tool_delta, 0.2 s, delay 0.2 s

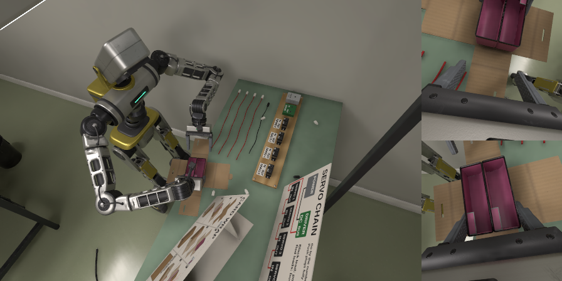R -147 991 474, 10 78 62, 99 -2 -14, 83. L -126 981 625, -7 84 -54, -99 0 14, 96. Base. Camera 1015, -6 83 56, 100 7 0

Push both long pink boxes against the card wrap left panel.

R501500500500500500496 L455500463500507500500 B500500500
